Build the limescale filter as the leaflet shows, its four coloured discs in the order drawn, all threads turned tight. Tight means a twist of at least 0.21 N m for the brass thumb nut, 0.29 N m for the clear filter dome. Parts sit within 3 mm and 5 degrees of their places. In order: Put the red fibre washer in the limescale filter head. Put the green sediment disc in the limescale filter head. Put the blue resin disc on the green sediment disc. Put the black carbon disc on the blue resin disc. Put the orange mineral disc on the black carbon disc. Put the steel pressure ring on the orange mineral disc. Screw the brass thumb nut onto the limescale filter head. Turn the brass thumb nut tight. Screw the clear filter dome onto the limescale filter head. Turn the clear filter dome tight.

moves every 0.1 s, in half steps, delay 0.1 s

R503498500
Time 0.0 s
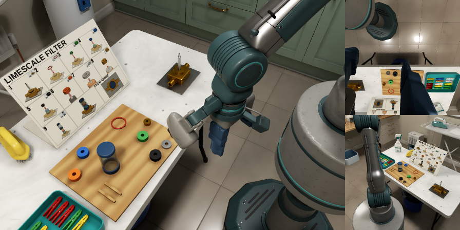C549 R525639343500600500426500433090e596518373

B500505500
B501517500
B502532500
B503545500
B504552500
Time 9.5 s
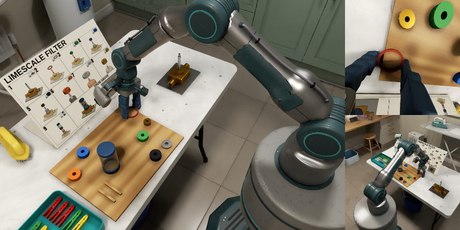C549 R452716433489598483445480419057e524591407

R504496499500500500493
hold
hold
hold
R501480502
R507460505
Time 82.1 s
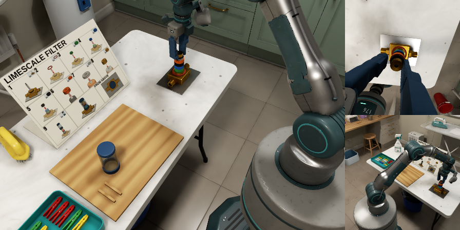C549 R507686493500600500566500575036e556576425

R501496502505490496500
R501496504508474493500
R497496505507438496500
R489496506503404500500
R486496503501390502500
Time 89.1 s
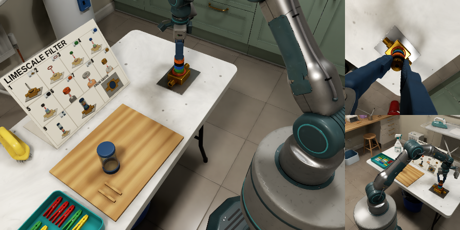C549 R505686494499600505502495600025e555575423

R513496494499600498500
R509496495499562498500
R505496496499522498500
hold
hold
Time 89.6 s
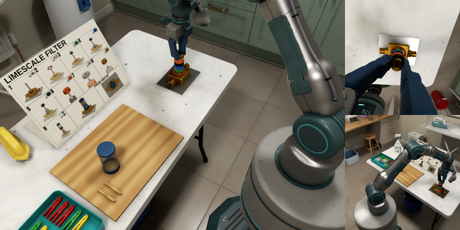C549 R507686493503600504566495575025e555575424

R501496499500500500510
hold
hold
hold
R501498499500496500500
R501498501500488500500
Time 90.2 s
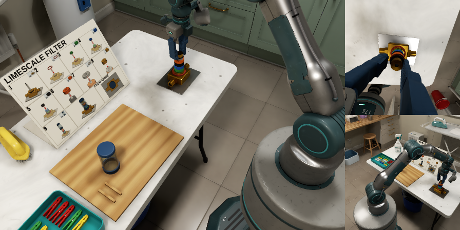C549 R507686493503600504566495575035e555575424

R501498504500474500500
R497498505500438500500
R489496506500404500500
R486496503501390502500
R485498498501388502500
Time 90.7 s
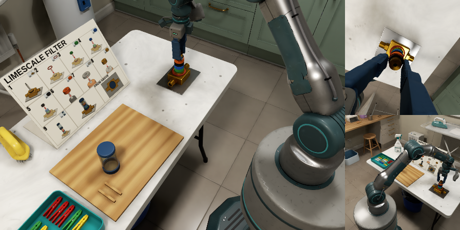C549 R506686495501600505526495596035e555576424

R485498493500388502500
R485498492500388502500
R487496489502388501500
R488496485502388501500
R491496483499388501500
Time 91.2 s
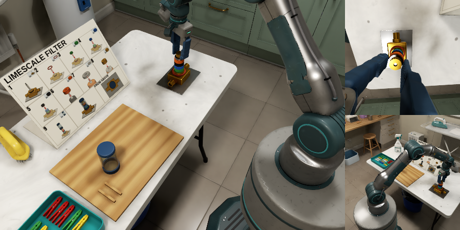C549 R502686494496600504428495569035e554576424

R496498483498388501500
R499498481501388502500
R503498479500386502500
R507496482498388500500
R511498484498388499500
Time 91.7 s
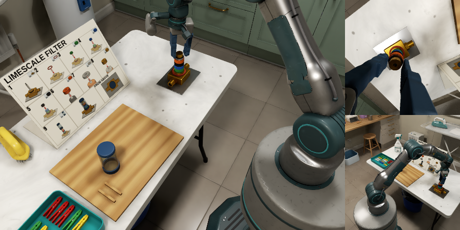C549 R501686489495600499405495469035e554575423

R512498486499388502500
R515496489499388502500
R517496492500388500500
R518498496500388500500
R518498498500388500500
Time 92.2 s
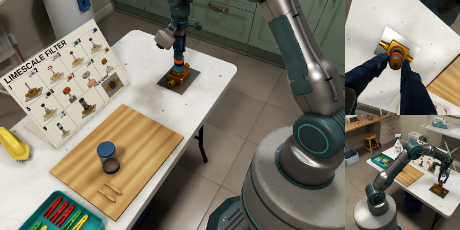C549 R504686486498600495472495404035e555575423

R518498502500388500500
R515498505500388500500
R516498509500388500500
R512498511500388500500
R507498515500388500500
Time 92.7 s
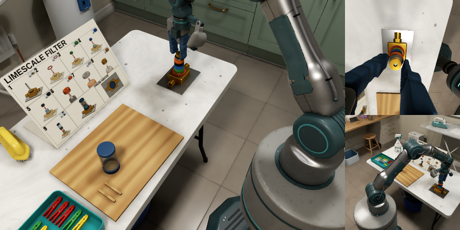C549 R508686488504600497578495438035e556574423

R504498516500388500500
R502498514500394500500
R497496508502420500500
R494496503502448500484
R494496500502476501500
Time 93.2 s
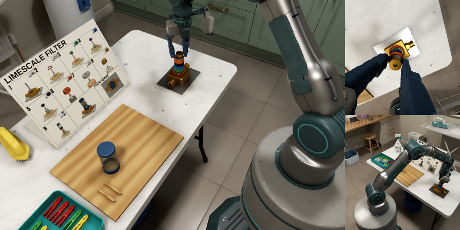C549 R509686492505600500597495524035e555575424

R498498499502494501500
hold
hold
hold
hold
R501498498500500500490
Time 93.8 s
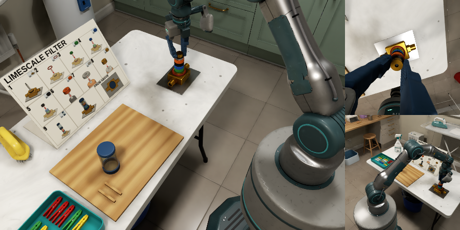C549 R508686492505600503592494540027e555575423

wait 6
R501500498
hold
hold
R503500493499546502500
R502500488500592500500
R499500485498608500500
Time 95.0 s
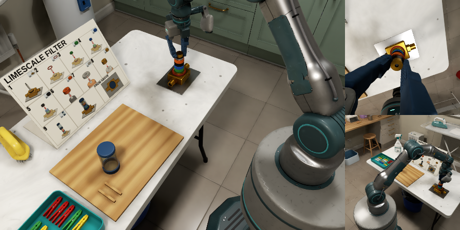C549 R508686491505600502596495527027e555575424

R496500486498610500500
R496500487500610500500
R493500488500610500500
R491500489499610498500
R489500492499610499500
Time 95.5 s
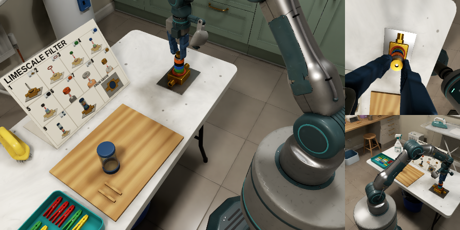C549 R508686488504600497579495439027e555575423

R487500494500610500500
R486500497500610500500
R486500502500610500500
R488500505500610502500
R490500507501610502500
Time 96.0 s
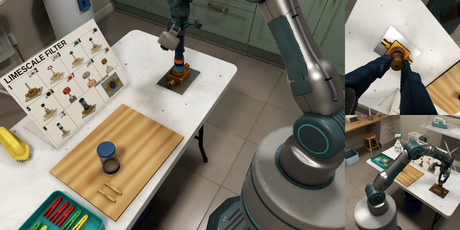C549 R504686487500600495476495403027e554576424

R491500509501610502500
R493500511500610500500
R496500512500610500500
R498500513503610499500
R501500513502608499500
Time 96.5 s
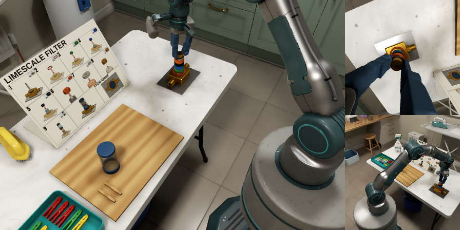C549 R501686489495600497404495472027e555576424

R503500512502608500500
R508500511502610500500
R511500511502610499500
R513500508502610499500
R514500506500610497500
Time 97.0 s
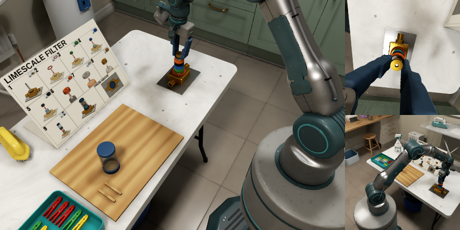C549 R502686493496600503427495568027e555575424

R515500503499610497500
R515500499501610498500
R515500496500610498500
R514500495500608498500
R512500492499600498500
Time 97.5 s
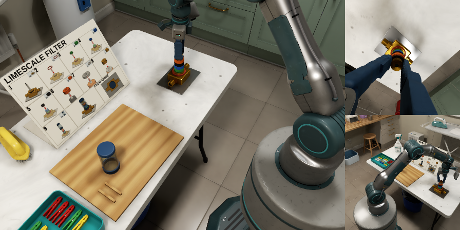C549 R505686494501600505523495597027e555575424

R508500494499562498500
R502500496499522498500
hold
hold
R501500499500500500510
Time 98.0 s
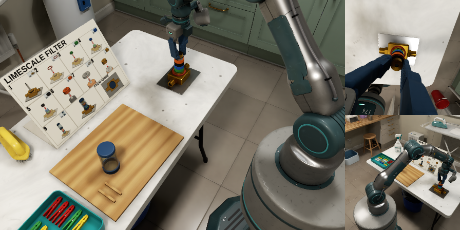C549 R507686493503600503566495575027e555576424

R501500499500500500508
hold
R500498497
R500496497501496501500
R501496501501488501500
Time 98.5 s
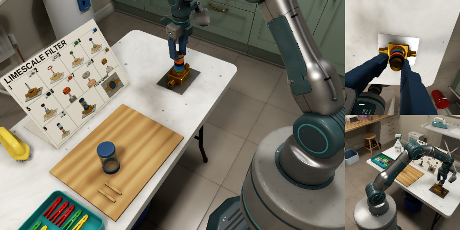C549 R507687493503600503566495575035e555576424

R501496504500474500500
R495498507500438500500
R489498506500404500500
R486496503501390502500
R485496498501388502500
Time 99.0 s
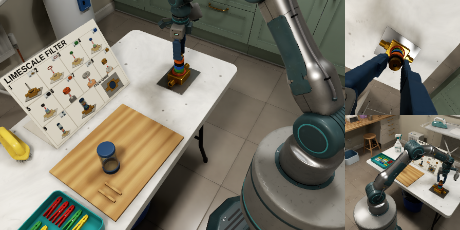C549 R505687495501600505516495599035e555576424

R485498493500388502500
R485498492500388502500
R487498489502388501500
R488498485502388501500
R491496483499388501500
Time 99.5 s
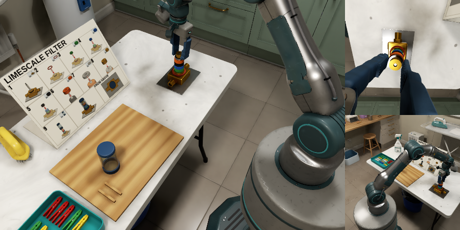C549 R501687493496600504421495561035e554576424

R496496483498388501500
R500498483499388503500
R503498479500386502500
R507498480500388502500
R509496484500388500500
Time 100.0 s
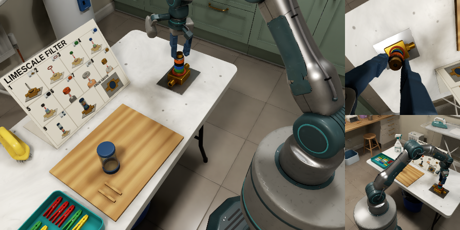C549 R501687489495600499405495469035e554576424

R513496489500388500500
R515498489499388502500
R518498491498388501500
R518498496500388500500
R518498500500388500500
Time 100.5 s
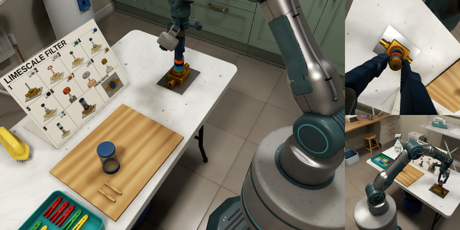C549 R505687486499600495493495400035e555575423

R518498502500388500500
R515498505500388500500
R514498508501388498500
R512498511501388498500
R508498512500388500500
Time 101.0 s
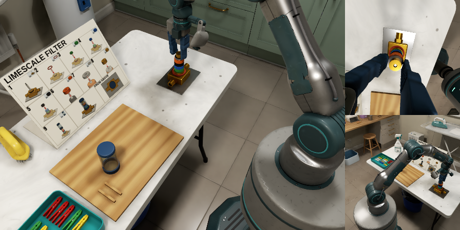C549 R508687488504600497578495437035e555575423

R506498515501388502500
R500496515501394502500
R497496510502418500500
R493498505502448500485
R494498500500476500500
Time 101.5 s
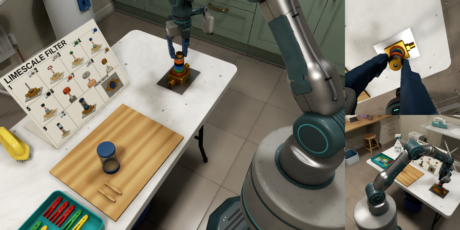C549 R509687492505600502594495534035e555575424

R499496497
hold
hold
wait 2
R503496499500500500490
hold
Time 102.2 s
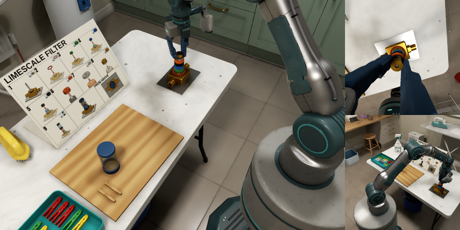C549 R508687492505600502592495540026e555576424

hold
hold
hold
R503496493500548500500
R503496486501594498500
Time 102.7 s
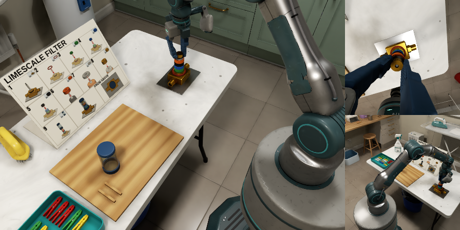C549 R508687492505600502591495540026e555576424

R502496484500608498500
R498496486500608500500
R496496487500610500500
R495496487500610500500
R492496488500608500500
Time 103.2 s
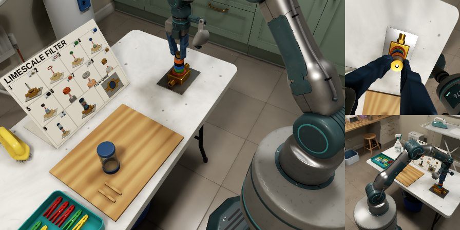C549 R507687488504600497578495438025e555575424

R490496490500608500500
R490496494500608500500
R489496496499608502500
R488496500500610502500
R488496503500610500500
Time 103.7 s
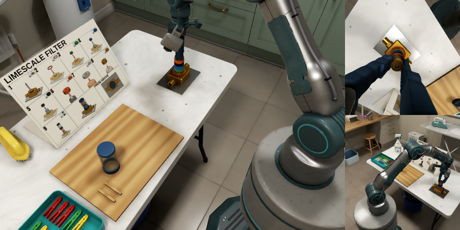C549 R505687487500600495497495400025e555575424

R489496505500608500500
R490496507500608500500
R492496509501610502500
R494496511502610501500
R498496513502608501500
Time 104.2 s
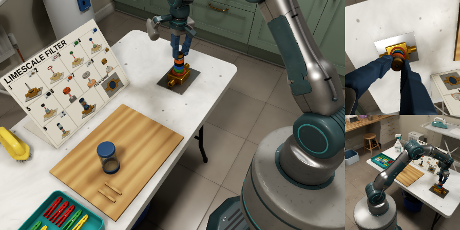C549 R502687489495600498407495463025e555576424

R501496513502608499500
R504496512502608498500
R506496511502608500500
R508496510502610499500
R511496510502610499500
